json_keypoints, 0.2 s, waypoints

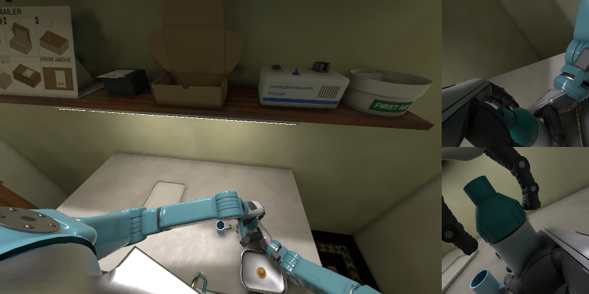R 374 85 848, -26 92 -28, 96 26 -2, 0, tips 14 37 120, 20 54 122, 4 46 120. L 383 45 932, -1 0 -100, -85 53 1, 66, tips 15 -6 125, 21 -87 126, 4 -87 126. Base. Camera 106 38 1515, 69 34 -64, 44 -90 0
{"right": {"points": [405.3, -25.9, 881.9, 364.6, 82.4, 848.6, 383.9, 87.7, 848.2], "thumb": [14.4, 37.1, 120.3], "index": [19.9, 54.4, 121.5], "middle": [4.2, 45.8, 120.2]}, "left": {"points": [384.5, 45.1, 1051.8, 346.6, 67.5, 932.1, 420.0, 22.0, 931.5], "thumb": [15.1, -6.0, 124.7], "index": [21.3, -87.3, 125.6], "middle": [4.2, -87.3, 125.6]}, "base": [0.0, 0.0, 0.000]}

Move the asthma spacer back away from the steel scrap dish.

{"right": {"points": [405.6, -26.1, 881.4, 364.7, 82.1, 848.2, 384.0, 87.5, 847.9], "thumb": [16.2, 60.0, 111.3], "index": [19.8, 42.1, 117.1], "middle": [4.3, 44.3, 119.4]}, "left": {"points": [384.6, 44.1, 1052.9, 342.3, 45.1, 932.9, 426.4, 42.4, 932.8], "thumb": [15.0, -7.0, 124.7], "index": [21.3, -86.3, 125.6], "middle": [4.2, -86.4, 125.6]}, "base": [0.0, 0.2, 0.000]}
